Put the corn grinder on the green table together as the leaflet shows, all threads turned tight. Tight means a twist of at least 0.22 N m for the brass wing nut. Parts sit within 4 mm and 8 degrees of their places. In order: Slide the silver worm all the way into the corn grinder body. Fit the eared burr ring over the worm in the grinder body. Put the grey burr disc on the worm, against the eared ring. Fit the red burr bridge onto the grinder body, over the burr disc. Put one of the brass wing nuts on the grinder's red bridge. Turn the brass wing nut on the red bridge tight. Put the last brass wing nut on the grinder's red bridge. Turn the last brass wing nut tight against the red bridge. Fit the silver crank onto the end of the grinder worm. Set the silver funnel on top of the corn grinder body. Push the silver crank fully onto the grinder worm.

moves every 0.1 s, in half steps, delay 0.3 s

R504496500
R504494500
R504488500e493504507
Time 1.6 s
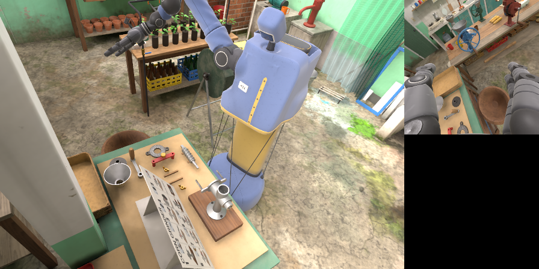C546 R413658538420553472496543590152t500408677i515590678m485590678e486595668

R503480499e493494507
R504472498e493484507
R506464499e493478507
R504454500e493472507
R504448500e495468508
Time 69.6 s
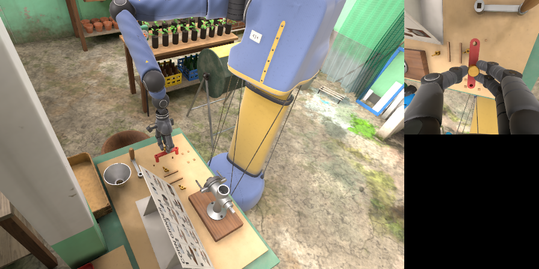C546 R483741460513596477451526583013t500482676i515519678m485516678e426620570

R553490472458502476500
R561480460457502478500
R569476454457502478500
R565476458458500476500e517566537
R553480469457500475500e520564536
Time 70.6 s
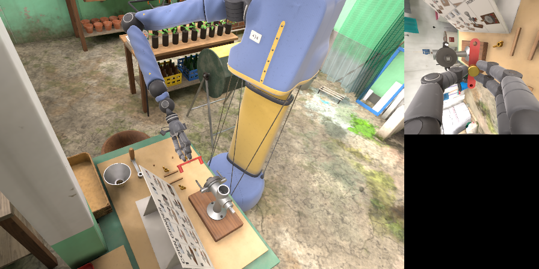C546 R509733443543547423476588540013t500482676i515519678m485516678e431650602

R536498461468500480500
R530500464474500486500
R523500472482500491500
R512498484
R508496495497502498500
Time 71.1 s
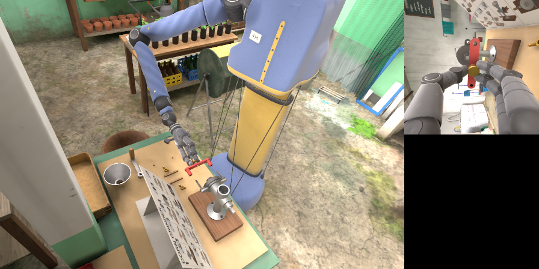C546 R517730435550510414495599509013t500482676i515519678m485516678e438670600

hold
R503498502
R504498498
R509496489500502500500
R516492482500504500500
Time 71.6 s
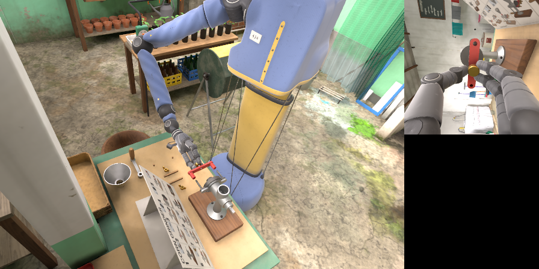C546 R520730431550501413499600501013t500483676i515519678m485516678e441677597

R517492480
R512496484
R508498491
hold
hold
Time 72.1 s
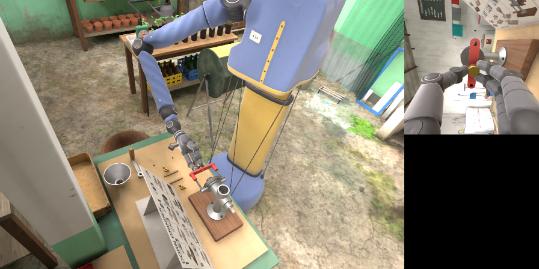C546 R522729428548501412499600501013t500483676i515519678m485516678e442678594

R512496484
R523496467e505506465
R530496457
R527496458
R519498470
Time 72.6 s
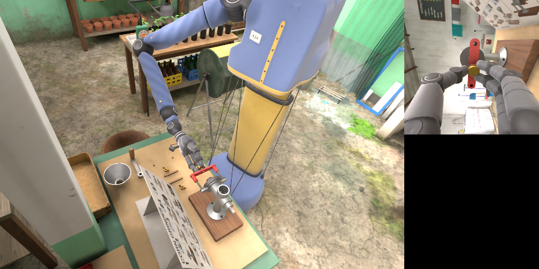C546 R523730426548501412499600501013t500483676i515519678m485516678e443679592

R513496483t500519491i500481492
R509496494
hold
hold
hold
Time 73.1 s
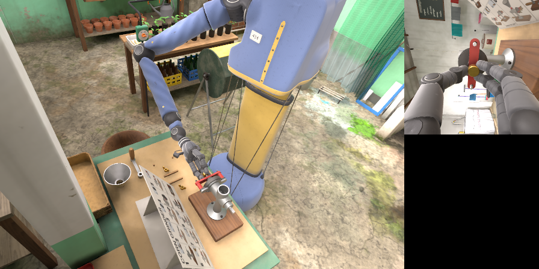C546 R528729417548501412499600501013t500482676i515519678m485516677e445682583

R506498499t500510496i500490496m500493497
R503498502t500501500i500500501m500500501
Rt500499500i500501500m500502500
Rt500497500i500502500m500503500
Rt500497499i500503499m500504499
Rt500492500i500507500m500509500
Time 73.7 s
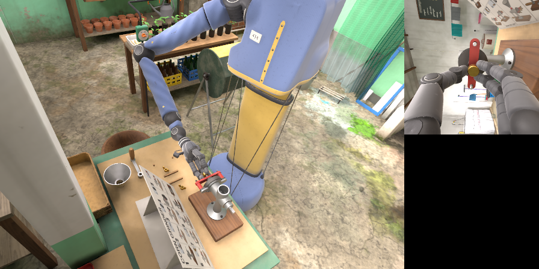C546 R528729417548501412499600501014t500482676i515520678m485516678e445682583

Rt500488500i500513500m500515500
Ri500510500m500512500
Ri500504500m500506500
R501498503t500502500i500496500m500497500
R495498516t500505499i500496499
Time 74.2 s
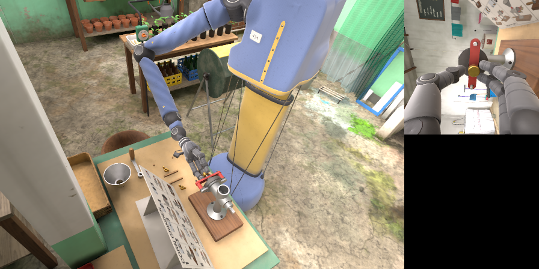C546 R528729417548501412499600501031t500473676i515528678m485526678e445682583

R485498531502502501500t500502500i500497500m500498500
R471498550511502502500t500503500i500497500m500498500
R459498561521504504500t500509497i500492498m500493498
R450500553533506504500t500501500i500499500m500499500e461426554
R450504537540510504500t500497501e462422533
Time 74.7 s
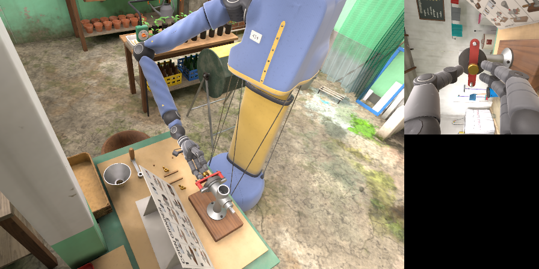C546 R526729420548501412499600501035t500471676i515529677m485529678e444681587

R452504517543512506500
R457508508544514509500m500501501
R463508505544514509500
R470506510545514507500
R480506513543514506500
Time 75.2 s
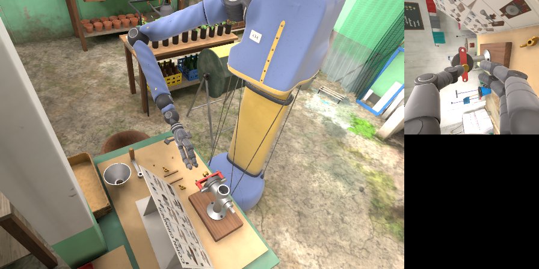C546 R513731432541528413498595530033t500472676i515527678m485527677e436664598

R488506516544514509500
R489506517544512509500
R487506517545512507500
R479506522545514507500
R468506525546514510500e493436417
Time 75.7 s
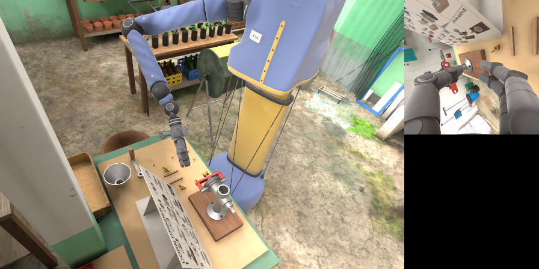C546 R505735435528561426499577563034t500471676i515528678m485527678e430650591

R460506526546514510500e496434417
R452506527546514510500
R447510528545516512500
R448516526545516512500
R457522520540516511500
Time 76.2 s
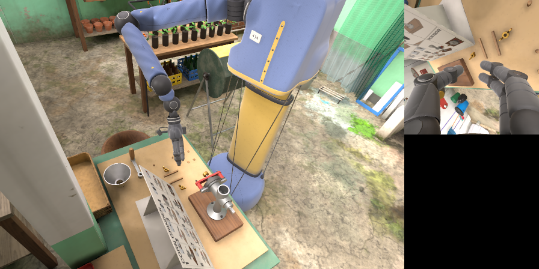C546 R497738442515586452504548587034t500471676i515528678m485527678e428636573

R467528515533514511500
R482532510527510510500
R492528502519506507500
R501518498511504505500
hold
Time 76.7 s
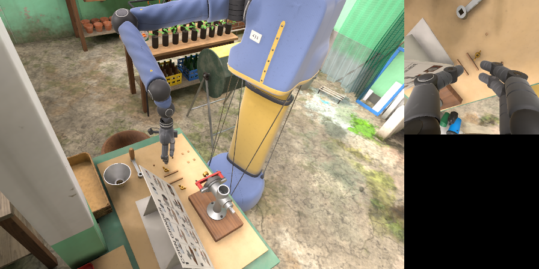C546 R483744449503598483514517598034t500471676i515528678m485527678e431627554

R504498500
hold
R504500500499502502500t500504500i500497500m500496500
R504510498499512502500t500502500i500499500m500498500
R506520499500524500500t500509498i500494499m500493498
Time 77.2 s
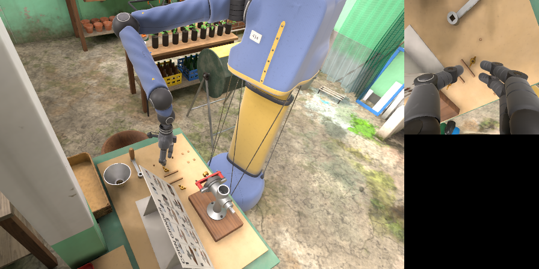C546 R482748449499600492517509598034t500471676i515528678m485527678e433628546

R507534497500538500500t500501500i500499500m500498500e507530493
R505544496500550500500t500507498i500495499m500494499e510536488
R504550498500546500500t500498501i500500501m500501501e512540489
R504550498500536500500e512540493
R504546498499520502500e509536496
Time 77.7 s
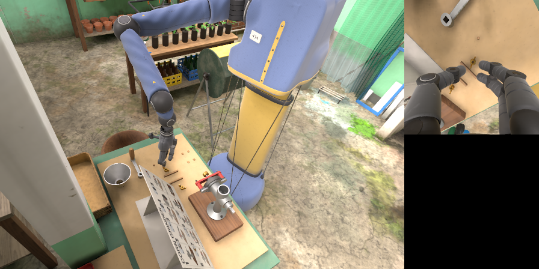C546 R482753449497600492533509594024t500477675i515524677m485522677e434631544

R502538497e507526497
R501524498
R501510498
R503502499
Rm500501500
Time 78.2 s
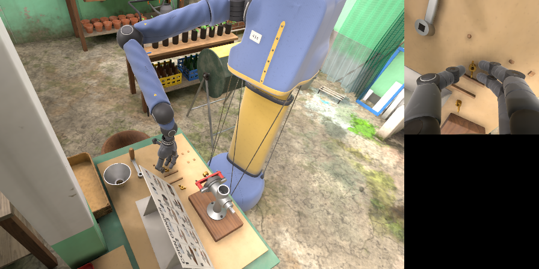C546 R482766448495600493557509582026t500475676i515524678m485523678e437640542

hold
hold
R502498501t500504500i500495500m500496500
R502496501
Rt500504500m500496500
Rt500504500i500495500m500496500
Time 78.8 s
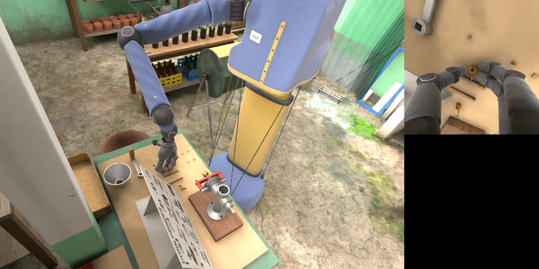C546 R482767448495600493556509582026t500475676i515524678m485523678e437641541

Rt500504500i500496500m500496500
Rt500501500i500499500m500499500
Rt500502500i500499500m500499500
R504496500501500498500t500501500i500499500
R507498504504500498500t500502500i500498500m500499500
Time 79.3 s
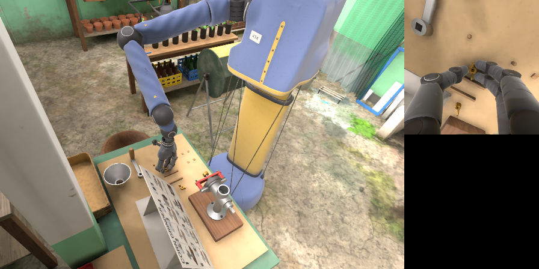C546 R482767448495600493556509582012t500482676i515516678m485517678e437641542

R507498507508500495500i500499500m500498500
R509498508509500494500t500502500i500499500
R512498508509500494500i500499500
R508498505507500497500t500502499i500498499
hold
